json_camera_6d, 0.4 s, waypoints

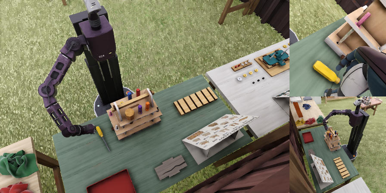R -369 237 1258, 0 50 87, 86 -44 25, 26, tips 13 13 104, 13 66 105, 5 37 63, -8 34 56, -18 33 50. Base. Camera 1300, 1 -50 -87
{"arm": {"position": [-0.369, 0.237, 1.258], "rotation": [-0.506, -0.749, 0.428, 0.863, -0.438, 0.253], "gripper": 0.026, "thumb": [0.013, 0.013, 0.104], "index": [0.013, 0.066, 0.105], "middle": [0.005, 0.037, 0.063], "ring": [-0.008, 0.034, 0.056], "little": [-0.018, 0.033, 0.050]}, "base": [0.000, 0.000, 0.000]}

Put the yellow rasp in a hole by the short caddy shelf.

{"arm": {"position": [-0.343, 0.226, 1.316], "rotation": [-0.533, -0.739, 0.411, 0.846, -0.456, 0.276], "gripper": 0.026, "thumb": [0.013, 0.013, 0.104], "index": [0.013, 0.067, 0.105], "middle": [0.005, 0.037, 0.063], "ring": [-0.008, 0.034, 0.056], "little": [-0.017, 0.033, 0.051]}, "base": [0.000, 0.000, 0.000]}
